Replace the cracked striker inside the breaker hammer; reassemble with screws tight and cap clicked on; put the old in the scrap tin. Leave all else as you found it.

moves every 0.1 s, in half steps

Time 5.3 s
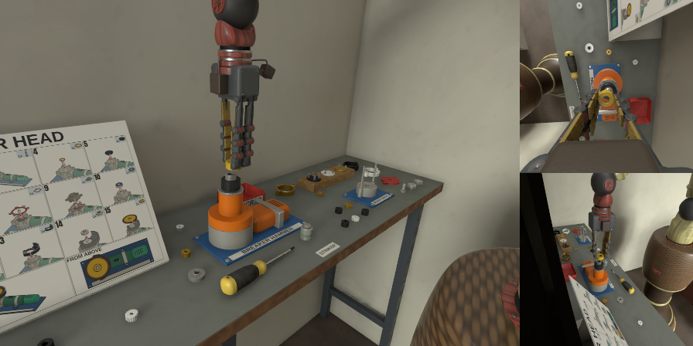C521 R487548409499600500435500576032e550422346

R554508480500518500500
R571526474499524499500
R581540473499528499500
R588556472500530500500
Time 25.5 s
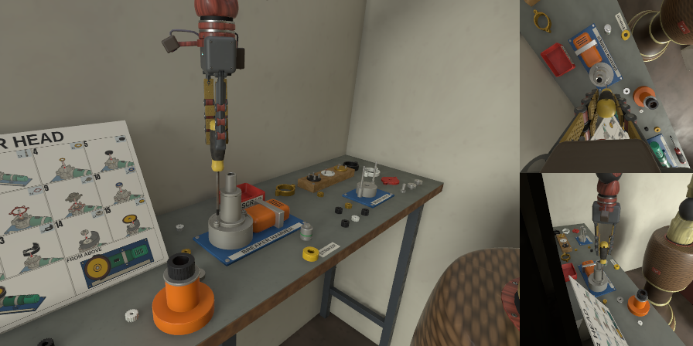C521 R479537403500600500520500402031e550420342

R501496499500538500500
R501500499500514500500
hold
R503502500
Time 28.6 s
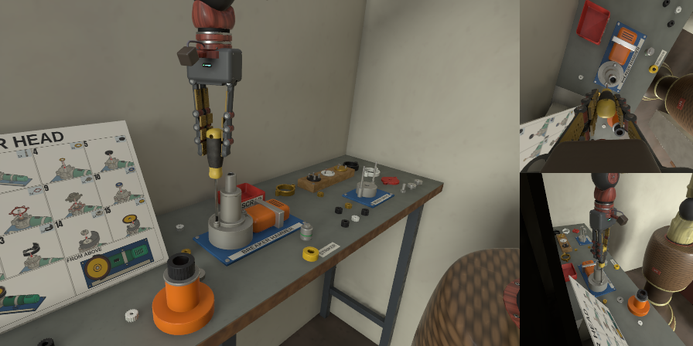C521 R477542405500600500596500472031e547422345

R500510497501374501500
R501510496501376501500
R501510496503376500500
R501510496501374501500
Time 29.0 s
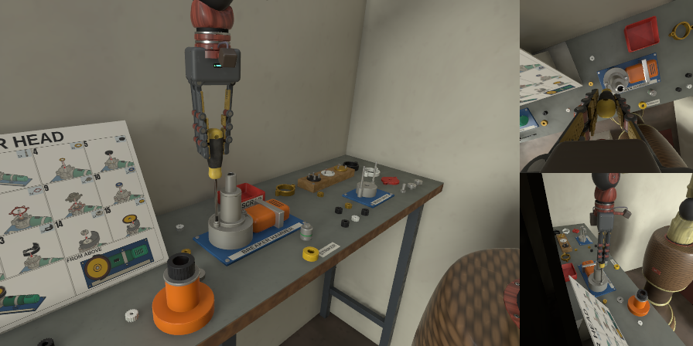C521 R476542404500600500584501554031e547422345

R503510494501374501500
R503510494503374500500
R504510493503374500500
R506510494503374500500
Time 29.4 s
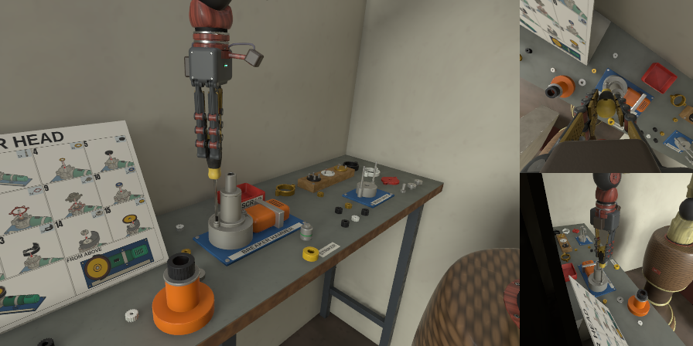C521 R476542403499600500524500597031e547422344

R507510496501374501500
R508510497503374500500
R508510497503374500500
R508510497503376500500
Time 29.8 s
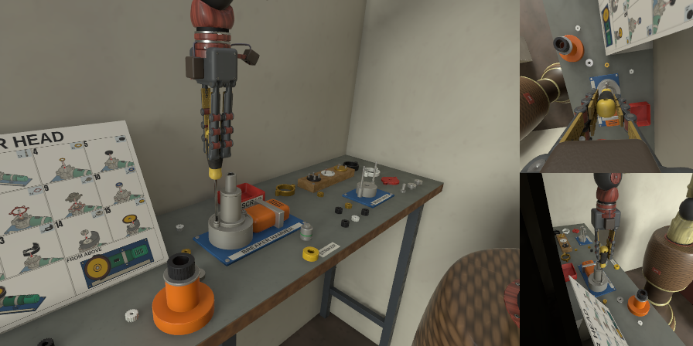C521 R477542402499600499433500574031e547422344

R510510499503376500500
R510510499503374500500
R508510500504374501500
R508510500501382501500
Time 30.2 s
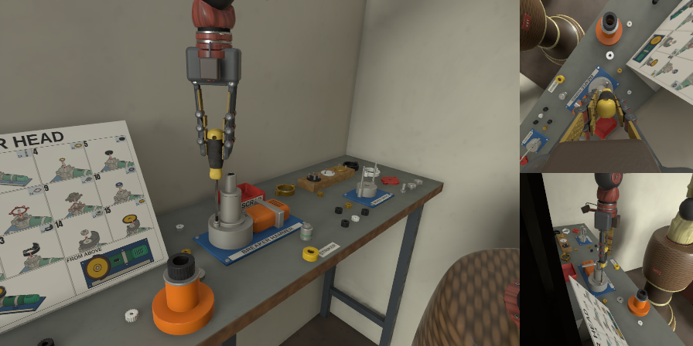C521 R477542402500600500400500498031e547422343

R507510501501422501500
R506510500501466501500
hold
hold
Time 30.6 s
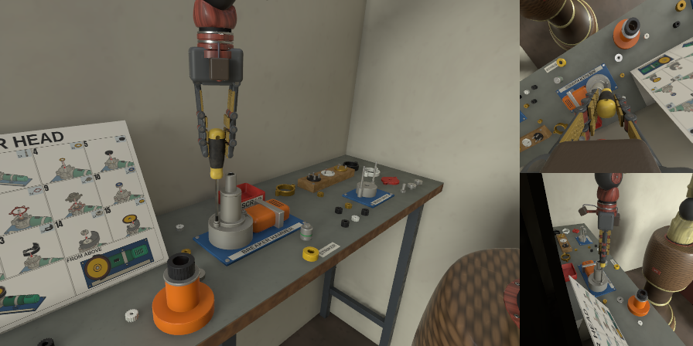C521 R478542403500600500403500474031e548422343

R503496497
R501486499500508500500
R500484497500550500500
R500486497500596500500
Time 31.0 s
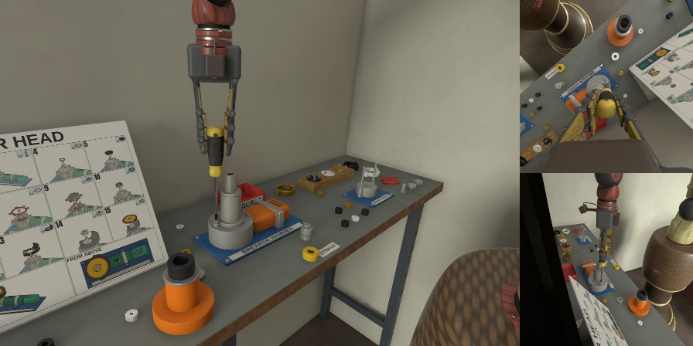C521 R477540402500600500400500495031e548421343

R501492496500622500500
R499494499500626500500
R499496501500628500500
R497498503500628500500
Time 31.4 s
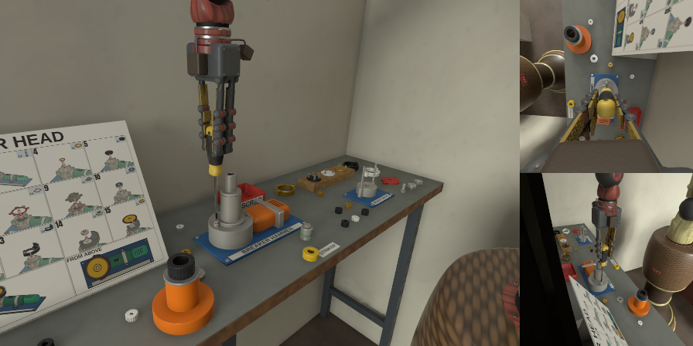C521 R477540402500600500425500566031e548421343

R499498504500628500500
R500496503500628500500
R501496504500628500500
R503496503500628500500
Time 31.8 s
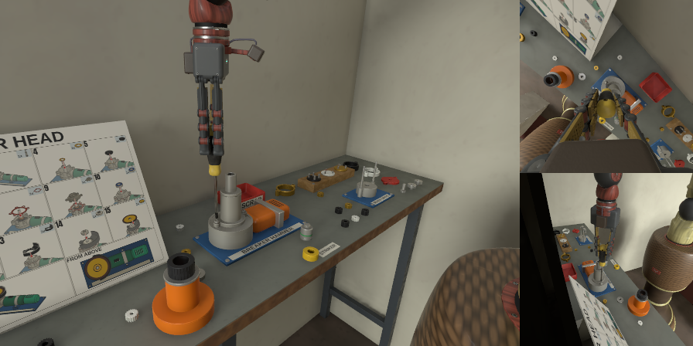C521 R476540403500600500514500599031e548421343

R504498504499628501500
R504496504499628501500
R504496504500628500500
R506496503500628500500
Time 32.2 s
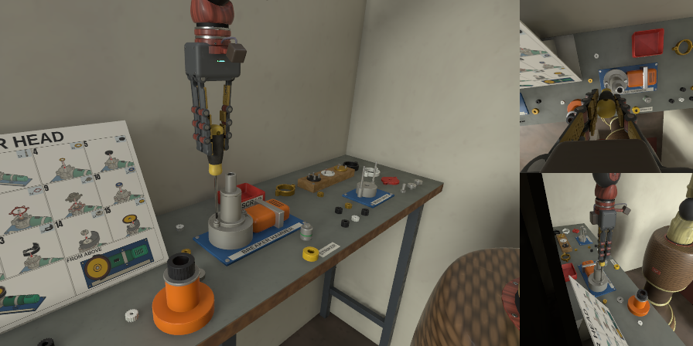C521 R477540404500600500586500552031e548421344

R506498500500628500500
R507496501500630500500
R507496501500630500500
R507496499500628500500
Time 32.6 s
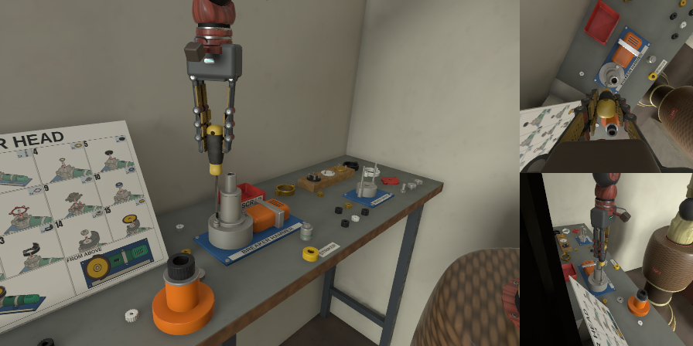C521 R477540405500600500594500466031e548421344

R507498496500628500500
R507496496500628500500
R506496497500628500500
R506498497500620500500
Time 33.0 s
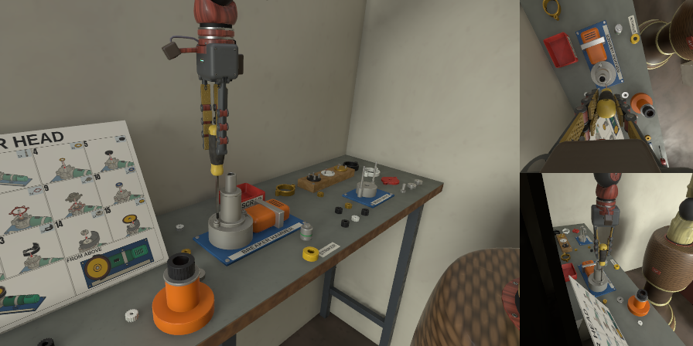C521 R478540404500600500533500406031e549421343

R503506497500580500500
R503514497500526500500
R501512501500456500500
R501504504500404500500
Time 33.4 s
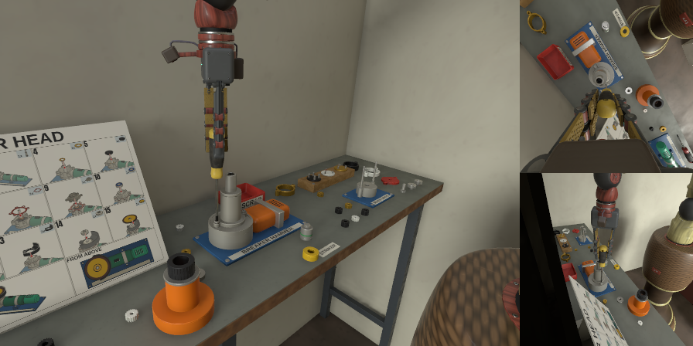C521 R478542404500600500530500404031e548421344

R500502503500378500500
R500502503501372501500
R499502501501370501500
R499502501501370501500
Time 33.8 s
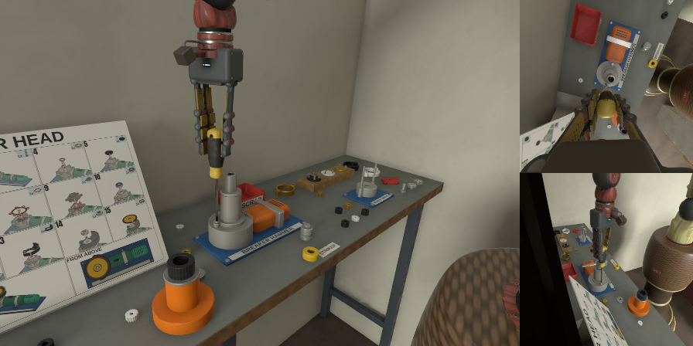C521 R477542404500600500592500461031e548422344

R497502500501370501500
R499502499501368501500
R499502499501368501500
R500502497501370501500
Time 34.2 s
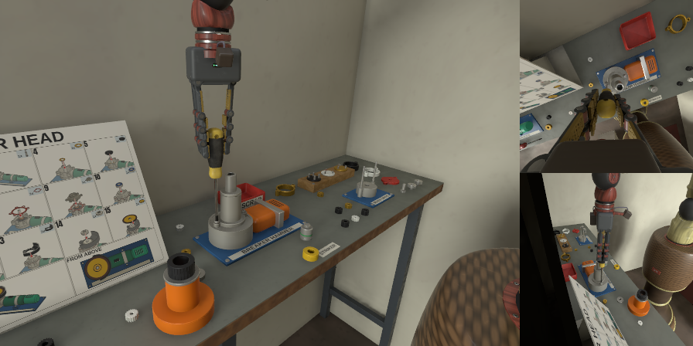C521 R476542404500600500588500547031e547422344

R499502496501370501500
R500502494501370501500
R501502496501370501500
R503502494501370501500
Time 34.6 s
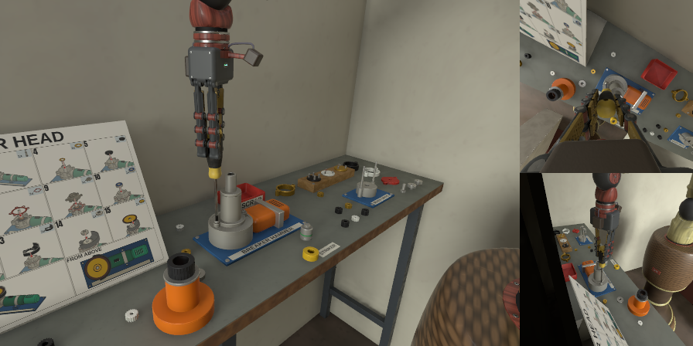C521 R476542403500600500519500598031e547422344

R504502496501370501500
R506502494501368501500
R507502496501370501500
R506502497503370500500
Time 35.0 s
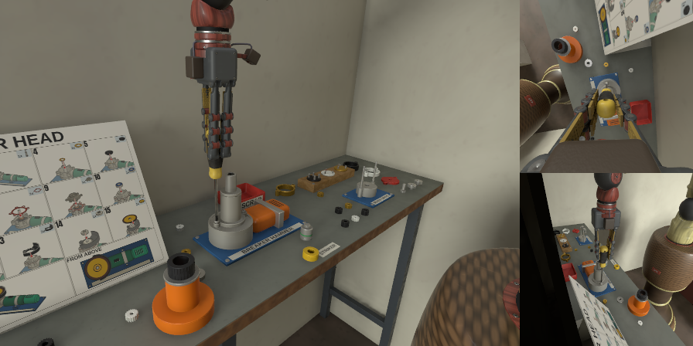C521 R477541402499600500436500577031e547422343

R506502497503370500500
R507502499503368500500
R508502500501370501500
R507502501501378501500
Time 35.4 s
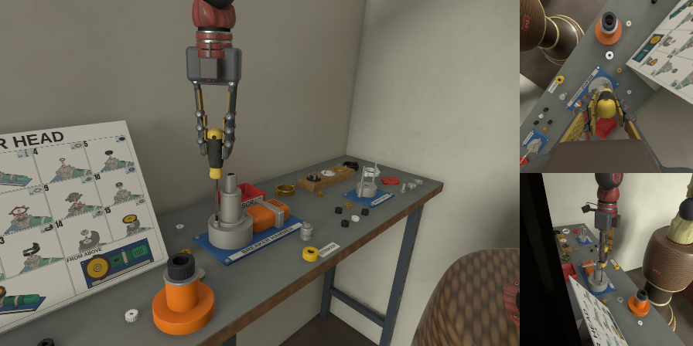C521 R478541402500600500400500499031e548421343

R506502500501418501500
hold
hold
hold
R503494500
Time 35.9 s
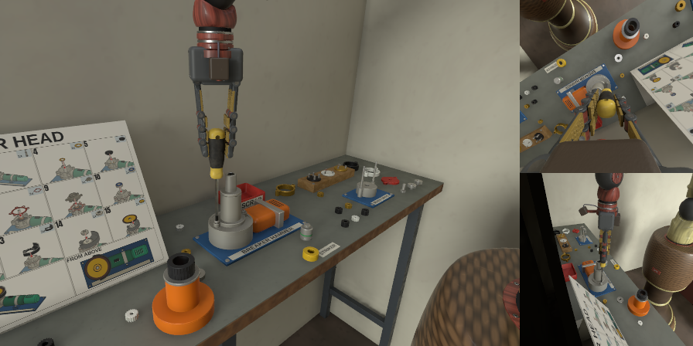C521 R478541402500600500403500474031e548421343

R501486499500506500500
R500484497500548500500
R500486497500594500500
R500494497500622500500
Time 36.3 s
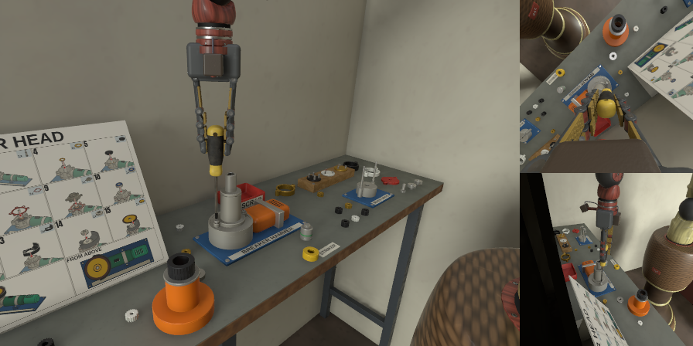C521 R477540402500600500400500505031e549421342

R497496500500628500500
R496498501500628500500
R497496503500628500500
R500496503500628500500
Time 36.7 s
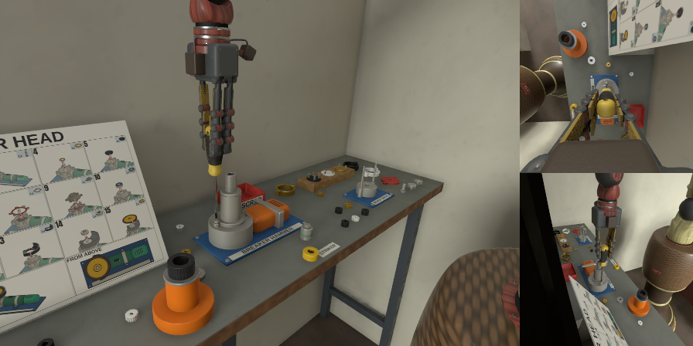C521 R476540402500600500441500580031e548421343

R500496503500628500500
R501496504499628501500
R501496504499628501500
R503496506500628500500
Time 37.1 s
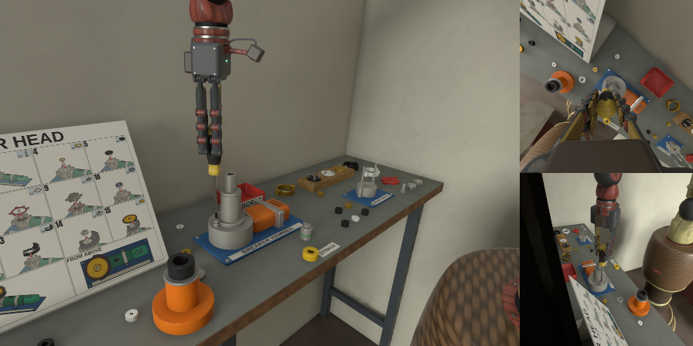C521 R476540403499600500525500597031e548421343

R504496504500628500500
R504496504500628500500
R506496503500630500500
R507498501500630500500
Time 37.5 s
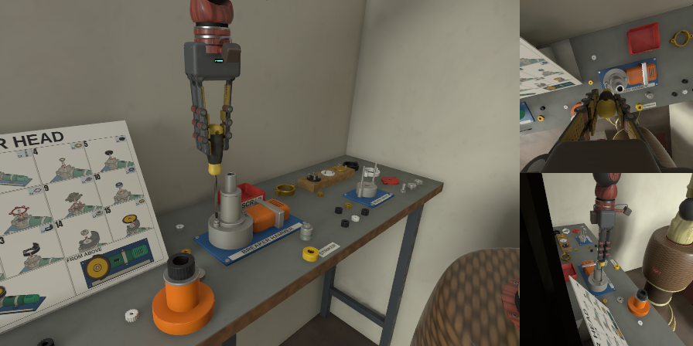C521 R476540404500600500591500542031e548421344

R507498501499628501500
R508496500499628501500
R508494500500628500500
R508496497500628500500
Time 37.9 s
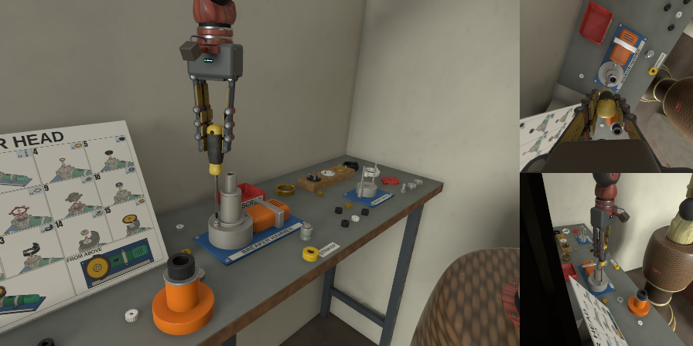C521 R477540404499600500594500466031e548421343

R507498496500628500500
R506498494500628500500
R504498496500620500500
R503506497500580500500
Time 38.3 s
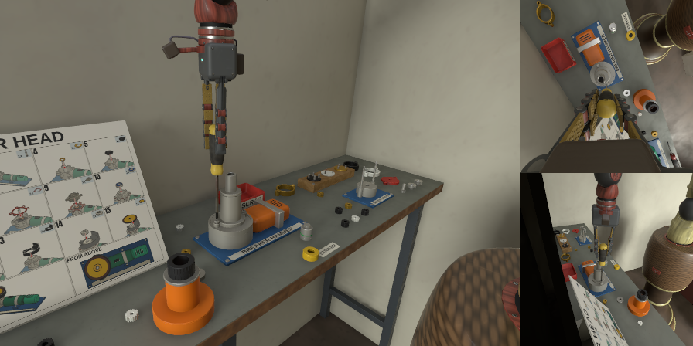C521 R478540404500600500524501403031e549421343

R504514499500526500500
R501512501500456500500
R500504503500404500500
R499502504500378500500
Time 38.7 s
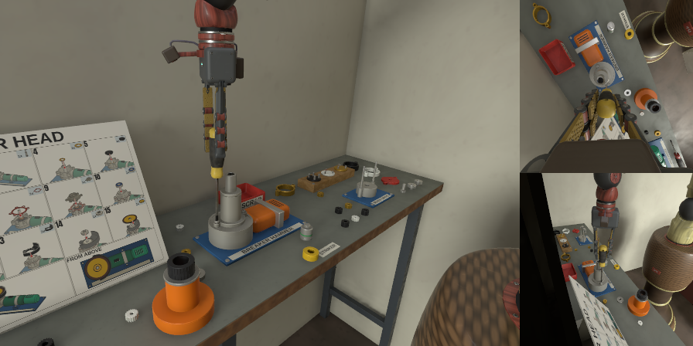C521 R478541404500600500539500408031e548421344

R497502503500372500500
R499502501500370500500
R497502500501370501500
R499502499501370501500
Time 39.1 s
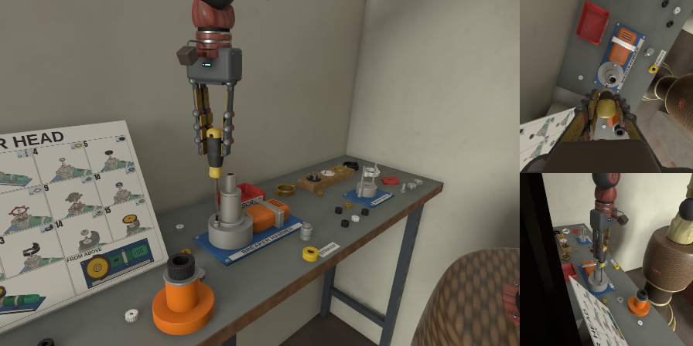C521 R477541404500600500592500461031e547422344

R499502499500370500500
R499502499500370500500
R500502497500370500500
R501502496501368501500
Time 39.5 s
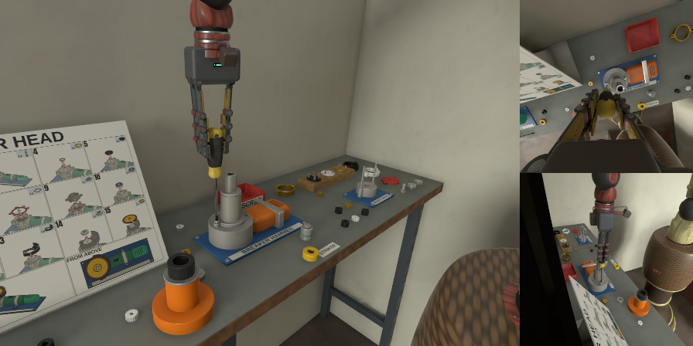C521 R476541404500600500588500547031e547422344

R503502494501368501500
R503502494501370501500
R503502494501370499500
R503502494501370499500
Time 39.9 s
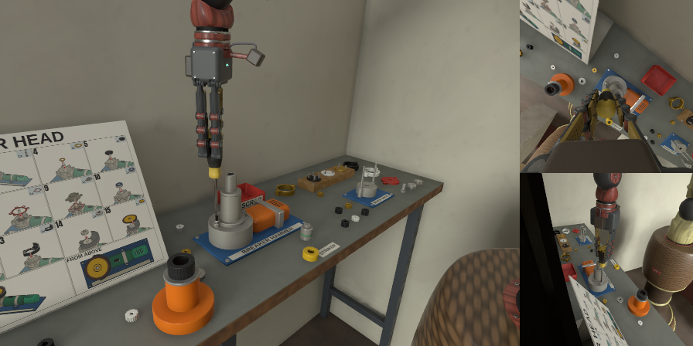C521 R476541403499600500508500600031e547422344

R504502496501370499500
R506502497501370501500
R507502499501370501500
R507502499501370501500
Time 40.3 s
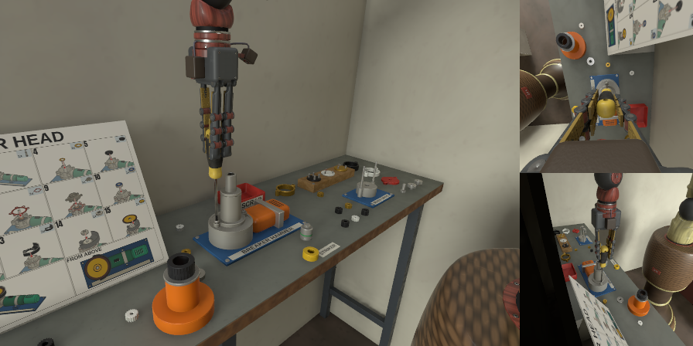C521 R477541402500600500428500569031e547421343

R507502499501370501500
R507502499501370501500
R508502500501378501500
R506502500501418501500
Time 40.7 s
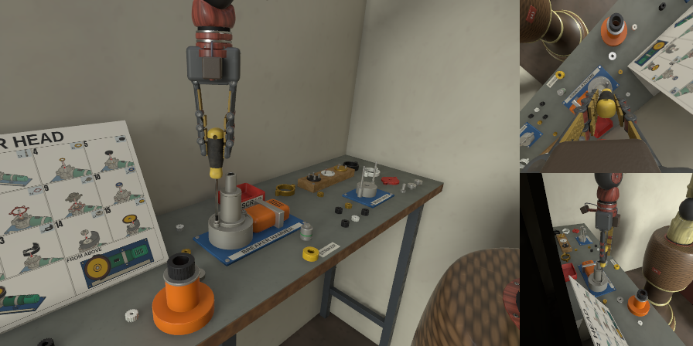C521 R478541402500600499401500489031e548421343

R503502500501464501500
hold
hold
R504494499
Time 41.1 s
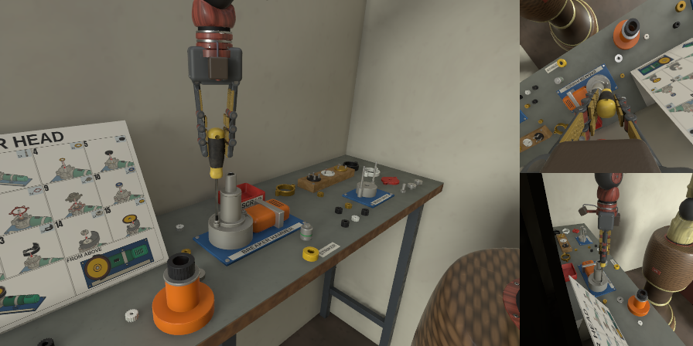C521 R478541402500600500403500474031e548421343

R503486497501508501500
R501484496501548501500
R499488496500594500500
R499494499500622500500
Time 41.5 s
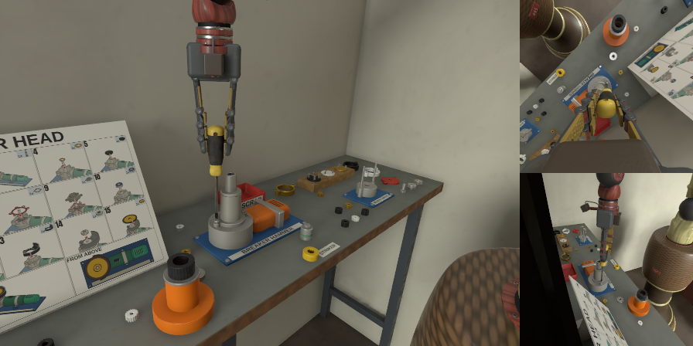C521 R477540402500600500400500505031e549420342

R496496501500628500500
R496496501500628500500
R499498501500628500500
R500496503500628500500
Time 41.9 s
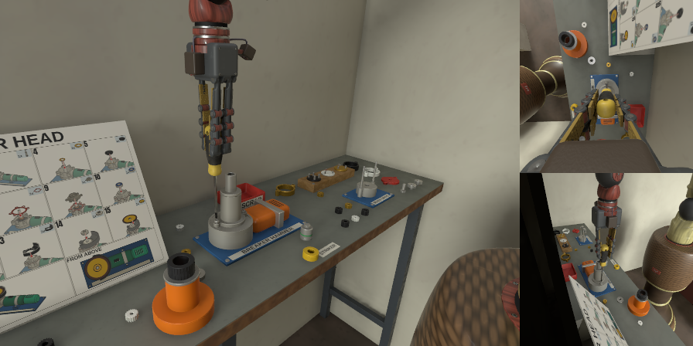C521 R476540402500600500441500581031e548421342

R501496504499628501500
R500496506499628501500
R501496507500628500500
R503496506500628500500
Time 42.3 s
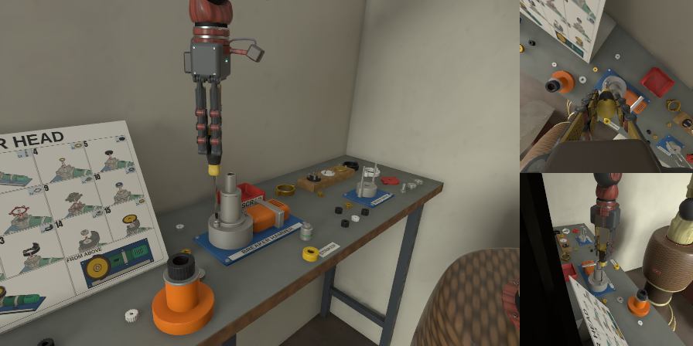C521 R476540403500600500514500599031e547421343

R504496504500628500500
R506496503500628500500
R506496503500628500500
R506496503500628500500
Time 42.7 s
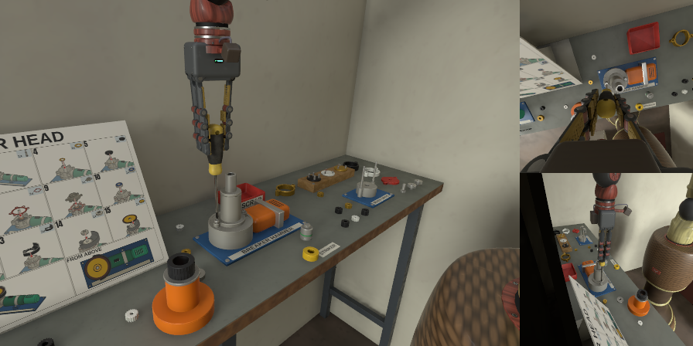C521 R476540404500600500591500542031e548421344

R507496501500630500500
R508496500500630500500
R508496500500628500500
R508496497500628500500
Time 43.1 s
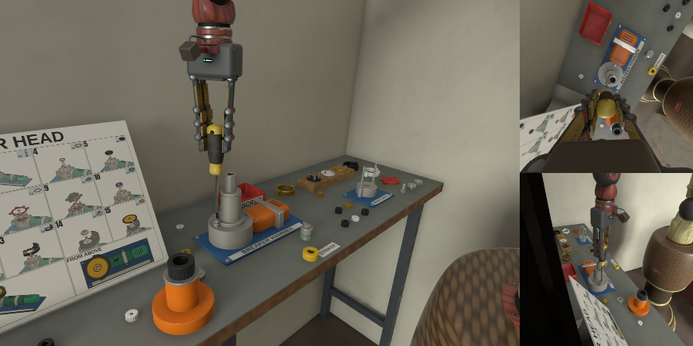C521 R477540404500600500590500456031e548421344

R507496496500628500500
R507498496500628500500
R506500494500620500500
R504508496500580500500
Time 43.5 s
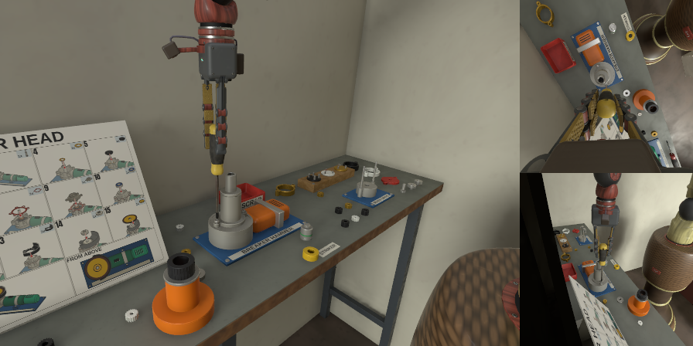C521 R478540404500600500524500403031e549421343

R503514497501526501500
R501512501500456500500
R500506503500404500500
R499504504500376500500
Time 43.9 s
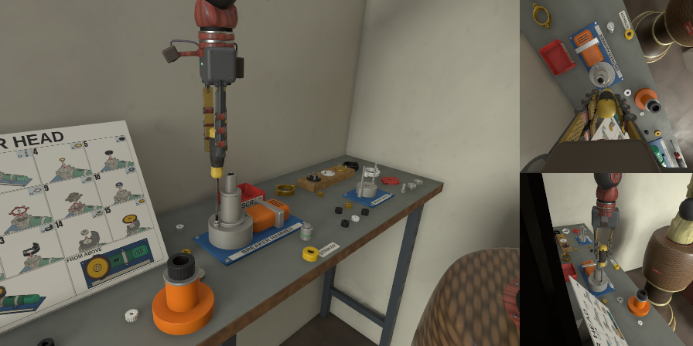C521 R478541404500600500529500404031e548421344

R499504504500370500500
R497504503500370500500
R499504501500370500500
R499504499501370501500
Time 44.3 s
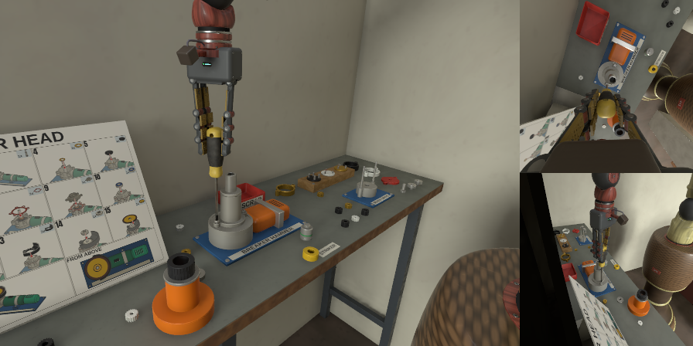C521 R477541405500600500596500472031e547422344

R499504499501370501500
R497504497501370501500
R497504497500370500500
R499504496500368500500
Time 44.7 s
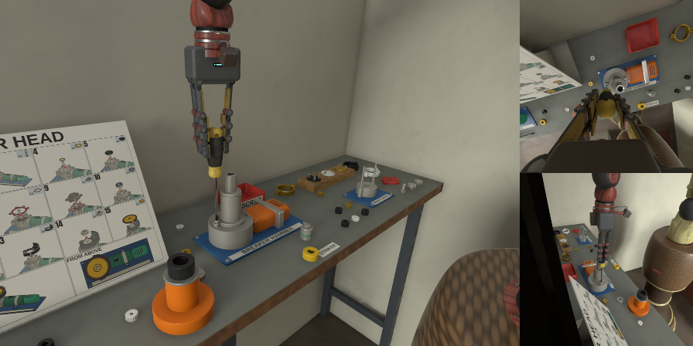C521 R476541404500600500583500556031e547422345

R500504494501368501500
R503504492501370501500
R504504493501370501500
R506504494501370501500
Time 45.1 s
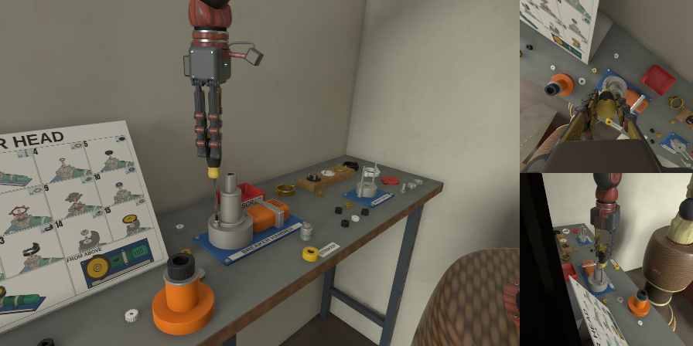C521 R476541403500600500508500600031e547422344

R506504494500368500500
R507504496500368500500
R507504496501370501500
R508504497501370501500
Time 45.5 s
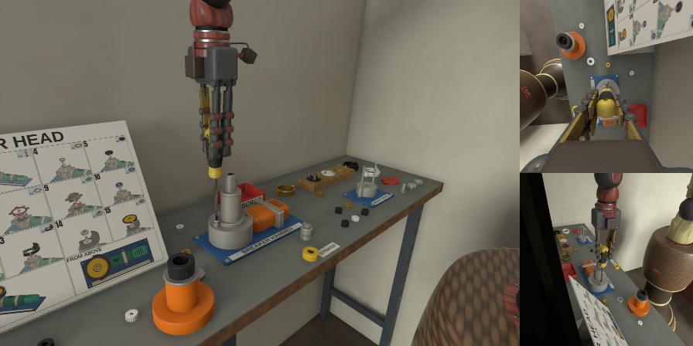C521 R476541402500600500436500576031e547421343

R508504497501370501500
R508504500501368501500
R507504501501378501500
R506504500501418501500
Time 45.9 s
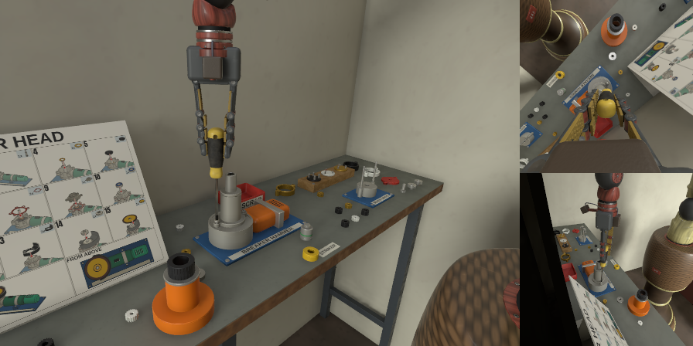C521 R478541402500600499401500489031e548421343

hold
R503504500501492501500
R503504500
hold
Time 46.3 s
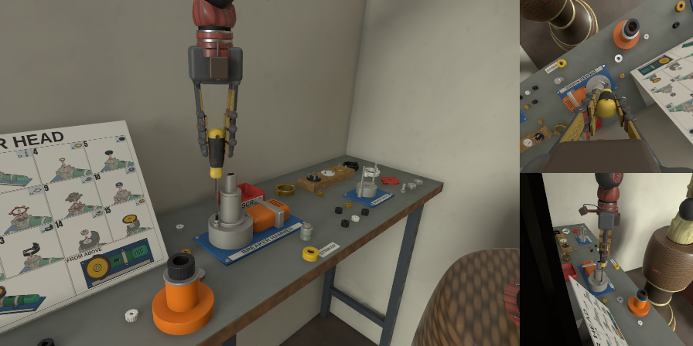C521 R478541402500600500403500474031e548421343

R503498500
R503490497
R501484496501524501500
R499484496501572501500
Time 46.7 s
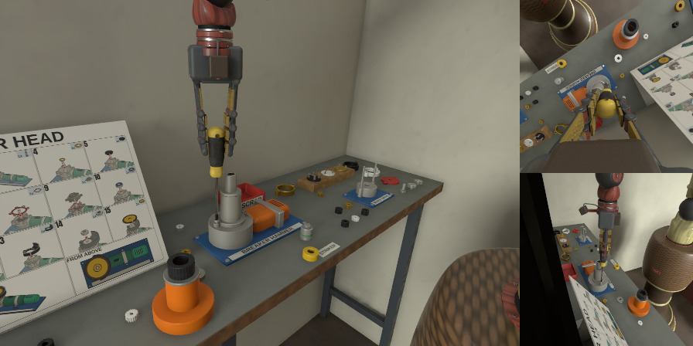C521 R478540402500600500402500479031e549420342

R499490496500612500500
R497496500500626500500
R496498501500628500500
R497498503500628500500
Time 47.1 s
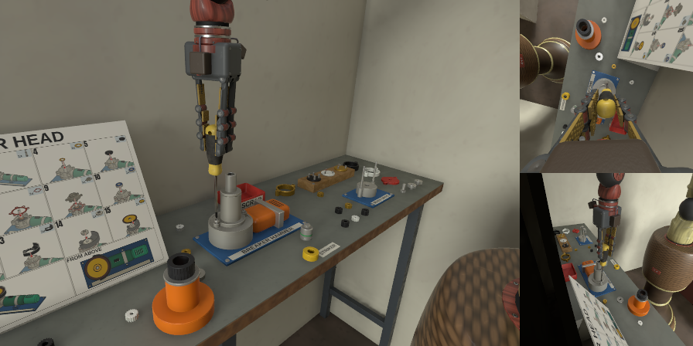C521 R477539402500600501412499547031e548420342

R497496503499628501500
R499496504499628501500
R500496506500628500500
R501496507499628499500
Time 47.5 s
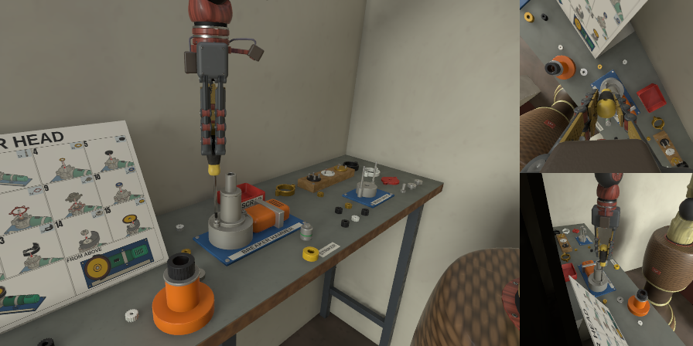C521 R476540403500600500492500600031e548421343

R501496507500628500500
R504496507500630500500
R506496506500630500500
R507496504500628500500
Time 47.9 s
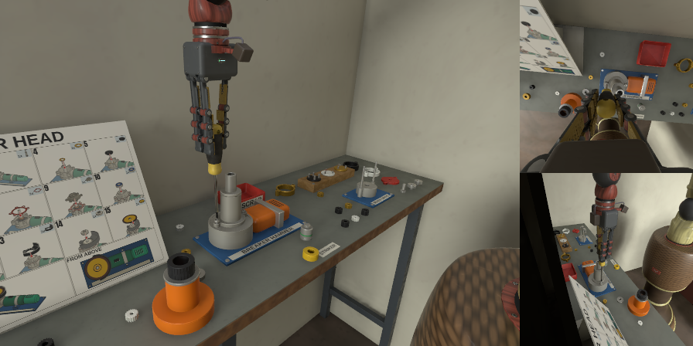C521 R476540404500600500573500569031e547421344

R507496501500628500500
R507496501500628500500
R508496500500628500500
R508496500500628500500
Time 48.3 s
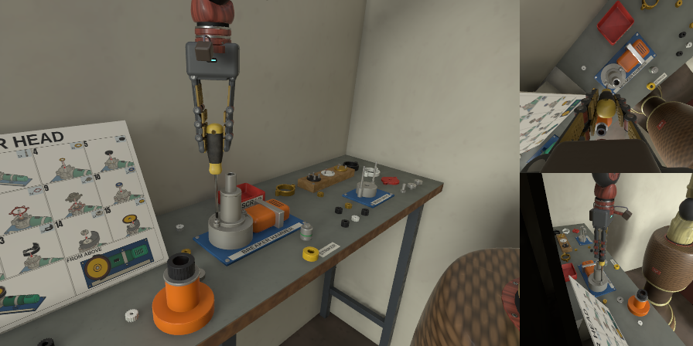C521 R477540405500600500599500488031e548421344

R510496499501628501500
R508496497501628501500
R508496494500628500500
R507498493497628500500
